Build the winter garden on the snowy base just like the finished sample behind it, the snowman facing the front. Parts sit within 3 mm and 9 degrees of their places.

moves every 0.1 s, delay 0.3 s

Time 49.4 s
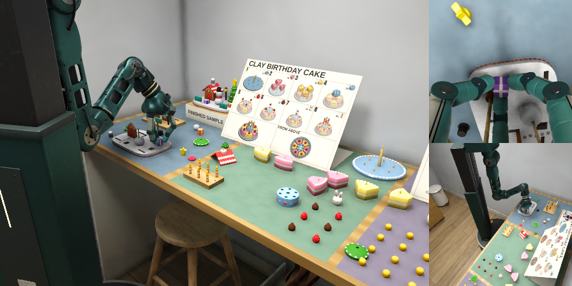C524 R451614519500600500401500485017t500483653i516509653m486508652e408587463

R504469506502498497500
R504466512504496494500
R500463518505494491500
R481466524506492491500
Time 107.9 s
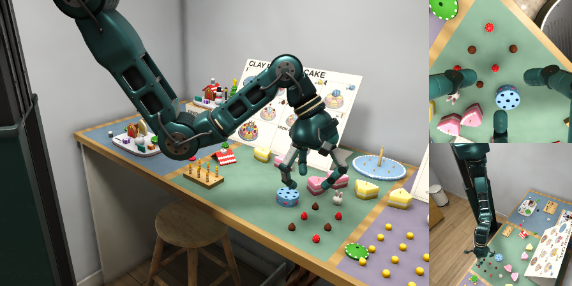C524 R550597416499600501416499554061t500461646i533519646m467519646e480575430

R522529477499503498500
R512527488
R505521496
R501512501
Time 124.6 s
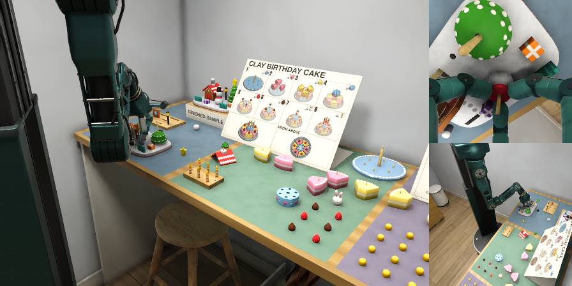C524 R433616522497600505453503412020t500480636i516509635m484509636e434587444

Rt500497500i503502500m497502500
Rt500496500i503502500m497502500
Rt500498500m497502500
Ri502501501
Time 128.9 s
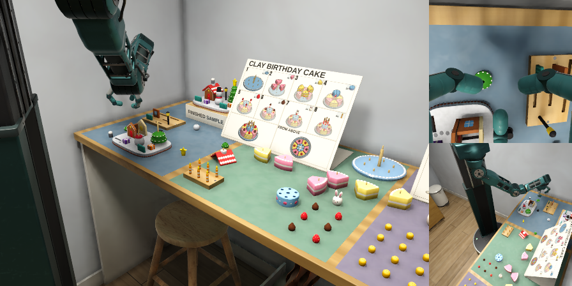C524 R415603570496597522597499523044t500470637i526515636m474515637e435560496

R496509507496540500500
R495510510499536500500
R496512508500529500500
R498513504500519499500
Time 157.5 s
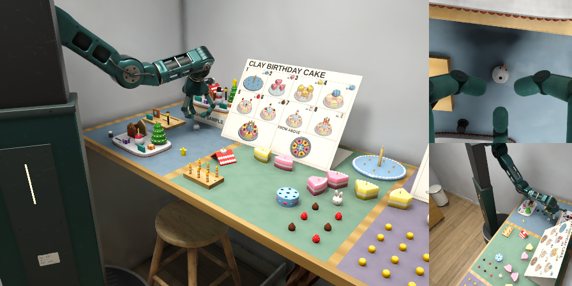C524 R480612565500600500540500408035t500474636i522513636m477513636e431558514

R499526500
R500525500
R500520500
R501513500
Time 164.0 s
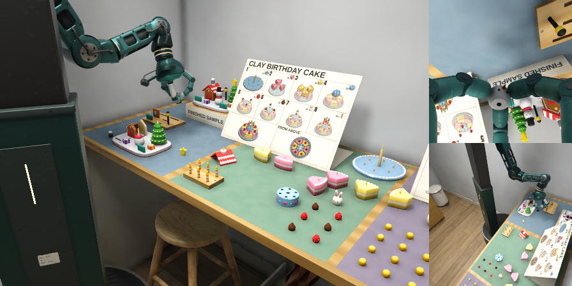C524 R467589548530591527497473596021t500479636i516509636m484509637e403542505

R450519464485476510500
R456521469488484511500m504498497
R465520475491490510500
R479518484494494508500
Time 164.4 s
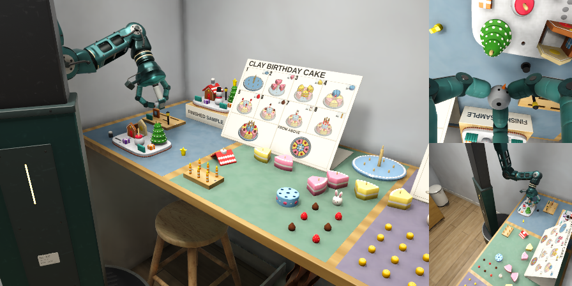C524 R447594532515598511452497588021t500479636i516509636m484509637e389548494

R489516491496497505500
R496510497m503498498
hold
R500500500
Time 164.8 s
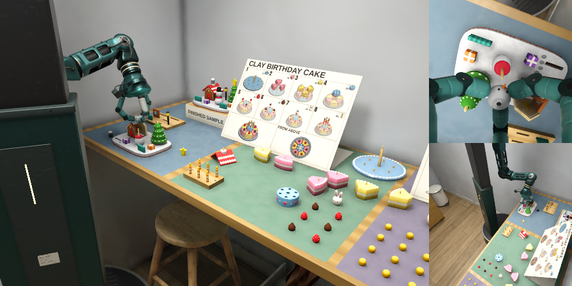C524 R434602523501600501440500580021t500479636i516509636m485509636e381549486

hold
R500500500
R500504501499499500500
R500508502497498500500
R500508502497498500500
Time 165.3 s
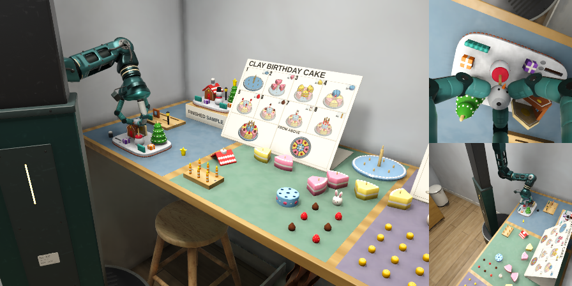C524 R433604522500600500440500580021t500479636i516509636m484509636e380550485

R500507502
R500507500t500502499
R500507500i496497498
R500511499
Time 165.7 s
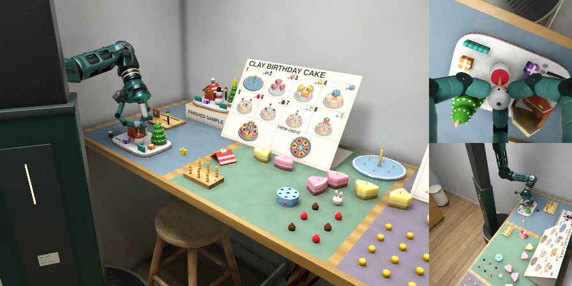C524 R433607523500600496438503579021t500479636i516509636m484509636e381549486

R500514500
R500513500
R500510501
R500505500
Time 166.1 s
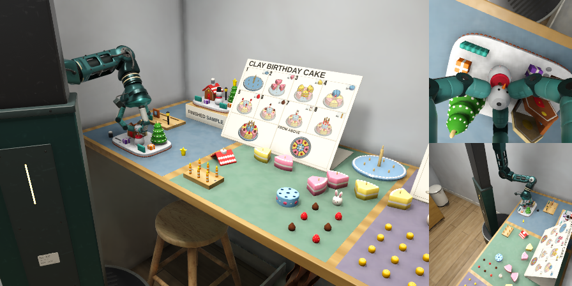C524 R433611522500600496438503579021t500479636i515509636m484509636e381549487

hold
hold
Rt500501499i497498498m502498499
Rt500501500i499499500m501499500
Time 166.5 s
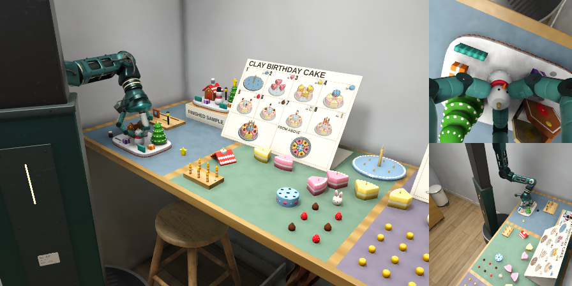C524 R433615523500600497438503579021t500479636i515509636m484509636e381549487

Rt500499500i501500500m499500500
Rt500498500i501501500m499501500
Rt500498500i502501500m498501500
Rt500497500i502501500m498501500
Rt500497500i503502500m497502500
Rt500498500i504502500m496502500
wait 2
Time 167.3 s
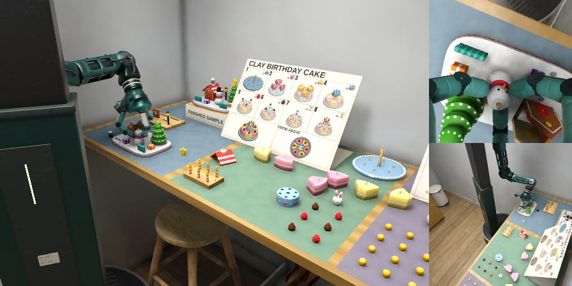C524 R433615523500600496438503579026t500477636i518510637m482510636e381549487

hold
hold
R500490500
R500479502500499500500
R500470511500495500500
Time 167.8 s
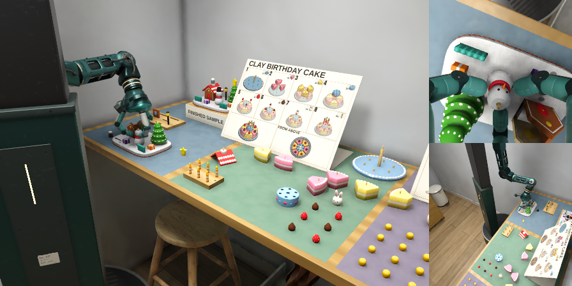C524 R433615523500600496438503579033t500475636i521512637m479512636e381549487

R499468525500490500500
R499476544500484501500
R499487560501478501500
R499495569501476501500
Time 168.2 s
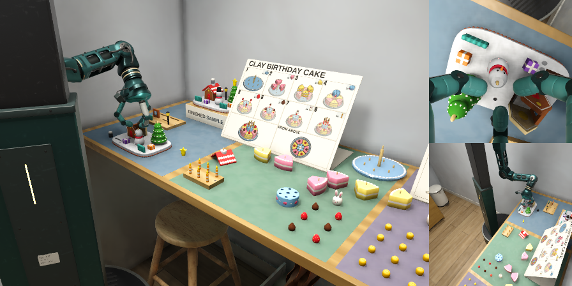C524 R433605526501600497434503575033t500475636i521512637m479512636e382549487

R499498569501478501500
R499499569502479501500
R498500567503481501500
R498500559502485500500
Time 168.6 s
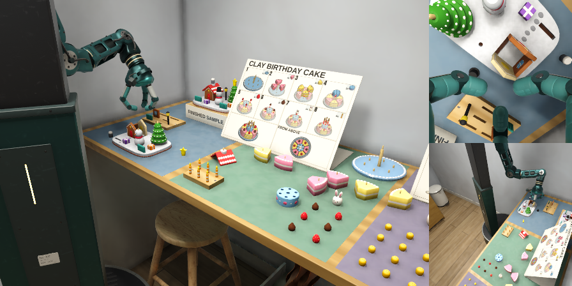C524 R432600552500600497414502551033t500475636i521512637m479512636e387547501

R499500550502489500500
R499500536502493500500
R500500524502495500500
R500500511
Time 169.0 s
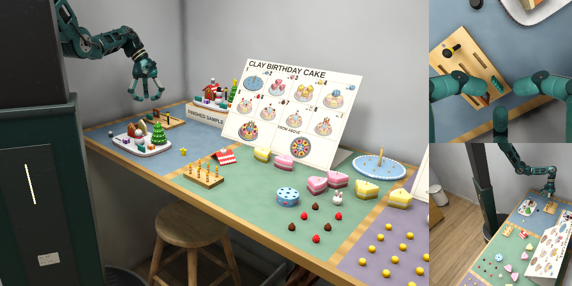C524 R431599578500600498404500528033t500475636i521512637m479512636e391538520

hold
hold
hold
Rt500500501
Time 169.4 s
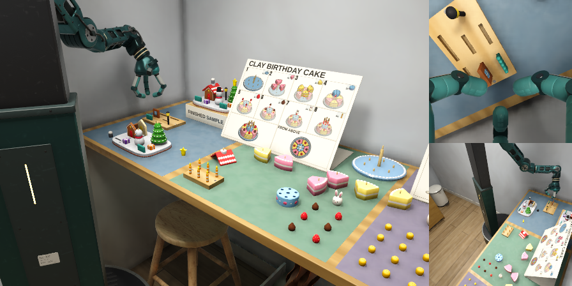C524 R431600587500600500402500522033t500475636i521512637m479512636e393532529

Rt500494507i506504506m494503506
Rt500478514i522513515m478513515
Rt500456516i535520516m465520516
Rt500454509i540523509m460523509
Rt500468502m472516502
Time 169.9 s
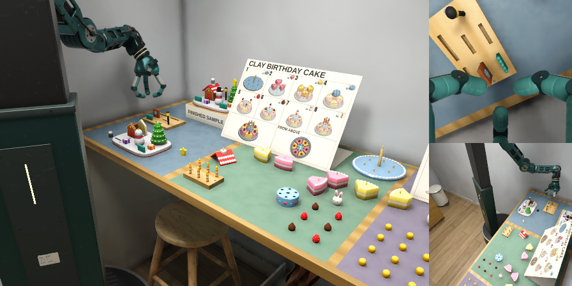C524 R431600587500600500402500522036t500473638i522513638m478513638e393532529

Rt500482498i518511498m481511498
Rm491505499
hold
hold
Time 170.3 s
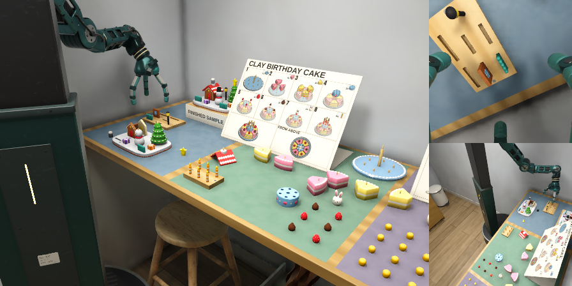C524 R431600587500600500402500522138t500422654i566538654m433538653e393532529

R500498500t500502500i499499500m501499500
R500497500t500512500i494497500m506496500
Rt500513500i490494500m510494500
Rt500510500i490494500m510494500
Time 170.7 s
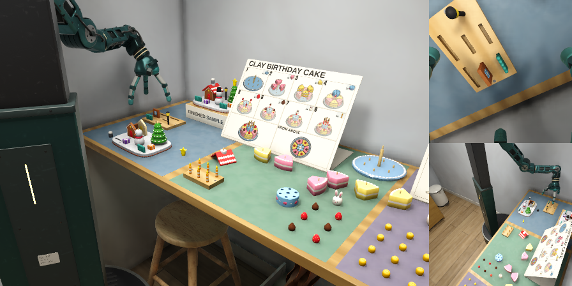C524 R431600587500600500402500522148t500416652i572542652m427542653e393532529

Rt500506500i490494500m509495500
Rt500505500i490494500m509495500
Rt500504500i490494500m509495500
Rt500505500i490494500m509495500
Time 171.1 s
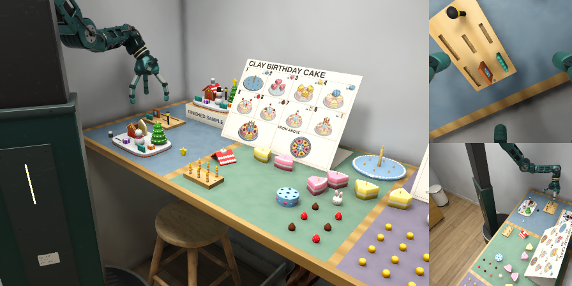C524 R431599587500600500402500522128t500429653i563536653m437537653e393532529

R500499500t500507500i490494500m509495500
Rt500508500i490494500m510494500e500504500
Rt500508500i490494500m510494500e500510500
Rt500508500i490494500m510494500e499515499
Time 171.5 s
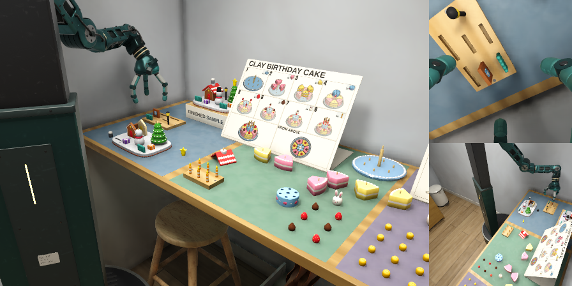C524 R431599587500600500402500522107t500435653i551529653m447531653e393532529

Rt500508500i489494500m510494500e500518500
Rt500508500i489494500m511494500e500519500
Rt500511500i489494500m511494500e500518501
Rt500512500i489494500m511494500e500517501
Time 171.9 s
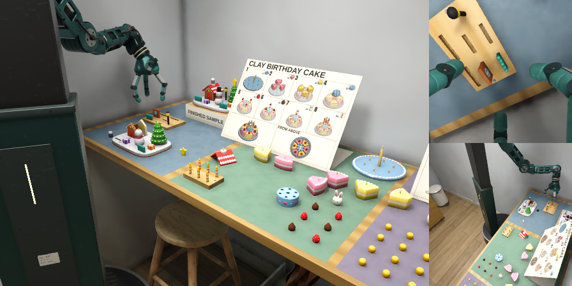C524 R431599587500600500402500522082t500445653i539522653m459524653e393536529

Rt500512500i489494500m511493500e500514502
R500500500t500513500i493496500m511493500e500511502
Rt500513499i495497499m506497499e500507502
Rt500513499i496498499m505497499
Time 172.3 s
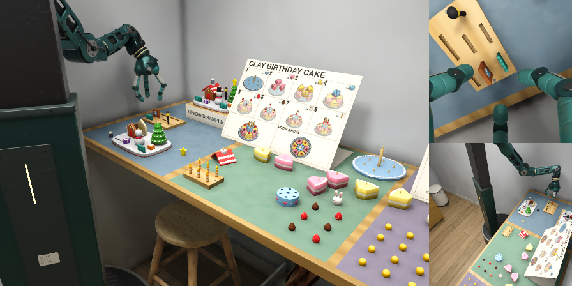C524 R431599587500600500402500522054t500457653i526515653m471517653e393544528

Rt500502499m503498499
Rt500502499i493496498m507496498
Rt500502500i499500500m501499500
Rt500503501
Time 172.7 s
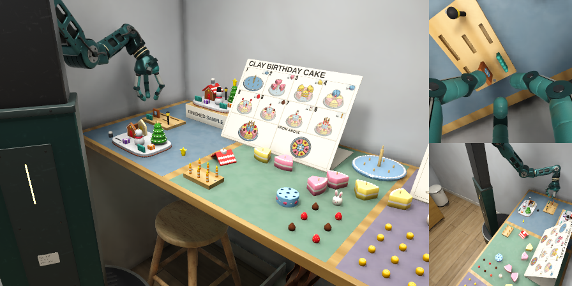C524 R431599587500600500402500522030t500474652i518511652m481511652e393547529

Rt500503501
R500501500t500504501
R500508500t500502499i497498499m503498499
R500517500t500502500i500500501m500500501
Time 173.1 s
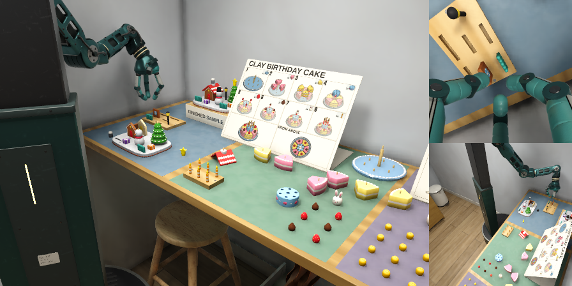C524 R431599587500600500402500522023t500476652i515509652m484509652e393547529

R499525500499500500500t500501500
R499529500i502501501m498501501
R500529500
R500527500
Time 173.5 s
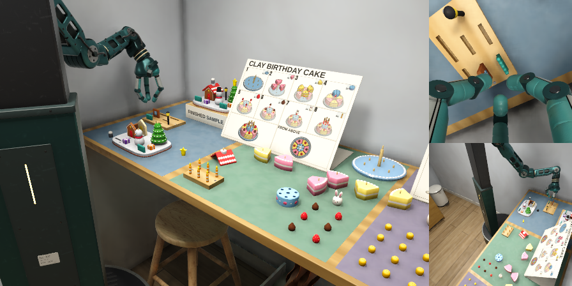C524 R431602587500600500402500522020t500480652i515509652m485509652e393547529

R500521500
R500514500
R500507500
hold
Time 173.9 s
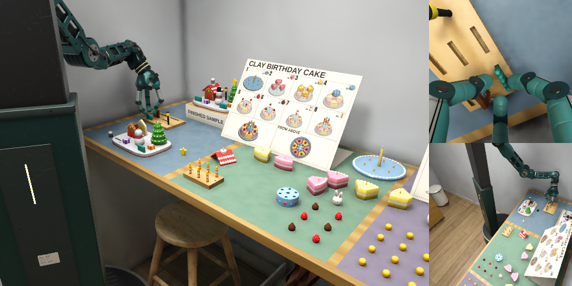C524 R431615587500600499402500522022t500480653i517510653m483510653e393546530

hold
Rt500502500i498499500m502499500
Rt500505500i495497500m505497500
Rt500505500
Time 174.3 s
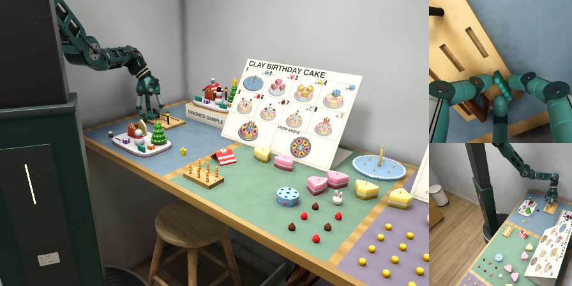C524 R431618587500600500402500522022t500480653i517510653m483510653e393546531

Rt500505500i495497500m505497500
Rt500502499i497498498m503498498
Rt500505497i493496496m507496496
Ri492496496m507496496
hold
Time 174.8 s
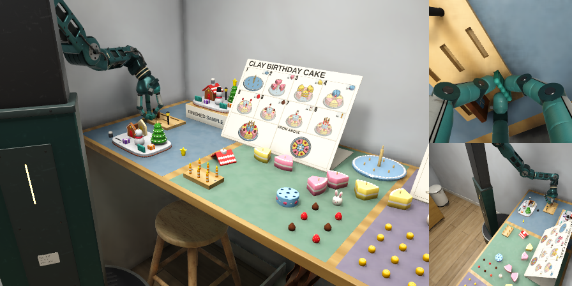C524 R431618587500600500402500522012t500486653i512507653m488507653e393546530

Rt500503499
hold
hold
R500492500
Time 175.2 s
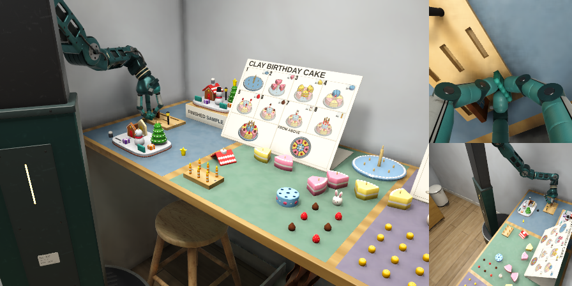C524 R431618587500600500402500522007t500488651i511507652m491505651e393546530

R500483500
R499473498
R497467492500499500500
R493464480
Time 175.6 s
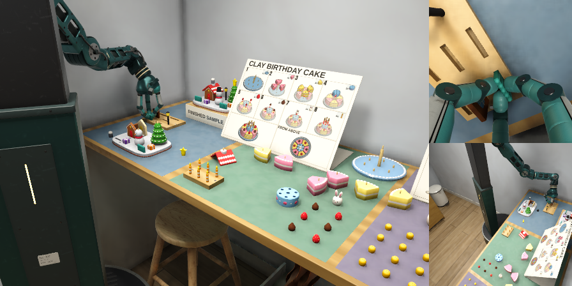C524 R431616587500600500402500522007t500488651i511507653m491505651e393547530

R488466466
R483473454
R479483444499499500500
R478494440
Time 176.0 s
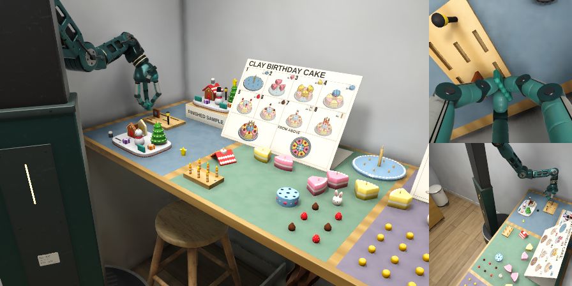C524 R430604583500600500402500521007t500488651i511507653m491505651e391550525

R478501439
R479510441499501501500
R480518444499502501500
R485526456
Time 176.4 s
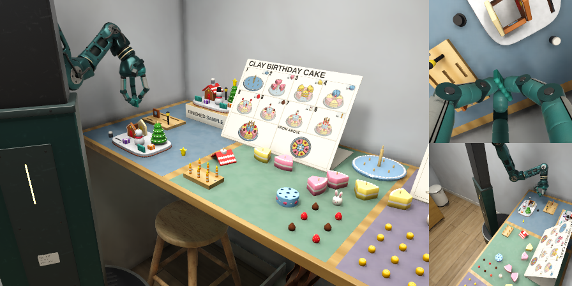C524 R422596561501600500402501520007t500488651i512507653m491505651e384560505

R491532472499501500500
R495530486
R498522496
R500512500
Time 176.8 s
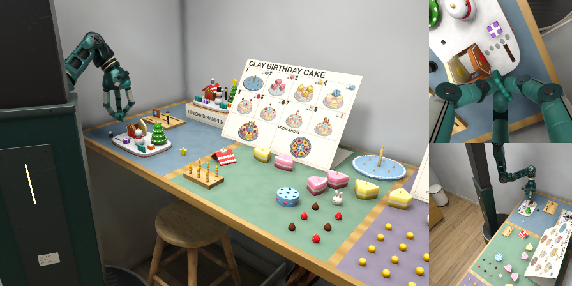C524 R414602538500600500402500522007t500488651i512507653m491505651e377565482

hold
hold
hold
R500502500498500501500
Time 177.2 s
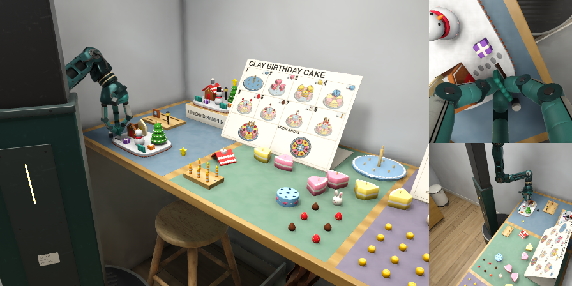C524 R413612535500600499403500523007t500488651i512507653m491505651e375564477

R500505501497501503500
R501506501496501503500
R500505500496501503500
R500505500
